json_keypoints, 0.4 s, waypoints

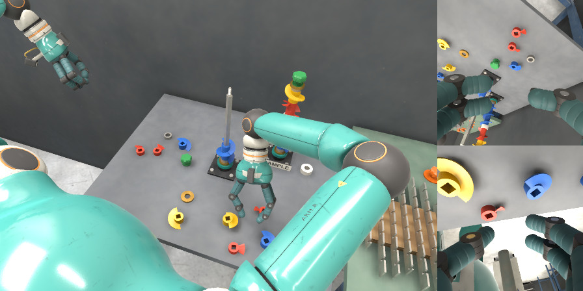R 405 -130 97, -44 -28 -85, 27 -95 17, 31, tips 0 -25 146, 12 24 147, -12 23 147. L 404 419 279, 22 -45 -87, 71 69 -18, 32, tips 0 25 130, 12 -24 131, -12 -24 130. Base. Camera 16 -261 763, 59 36 -72, 55 -84 3
{"right": {"points": [458.3, -95.7, 199.0, 398.2, -105.3, 92.5, 412.1, -153.7, 101.3], "thumb": [0.0, -24.9, 145.8], "index": [11.5, 23.6, 146.6], "middle": [-11.5, 23.1, 146.6]}, "left": {"points": [378.1, 472.9, 383.2, 422.6, 437.2, 274.5, 385.7, 401.3, 283.7], "thumb": [0.0, 25.1, 129.5], "index": [11.5, -24.1, 130.7], "middle": [-11.5, -24.4, 130.4]}, "base": [0.0, 0.0, 0.000]}

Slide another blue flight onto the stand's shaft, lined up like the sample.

{"right": {"points": [468.5, -163.3, 176.1, 411.7, -145.5, 68.8, 403.3, -195.5, 77.3], "thumb": [0.0, -25.6, 145.7], "index": [11.5, 24.6, 147.3], "middle": [-11.5, 23.6, 146.5]}, "left": {"points": [377.4, 471.9, 383.3, 422.2, 436.9, 274.3, 385.3, 400.3, 283.7], "thumb": [0.0, 25.1, 129.6], "index": [11.5, -24.2, 131.6], "middle": [-11.5, -23.6, 130.5]}, "base": [-0.5, -0.2, 0.000]}
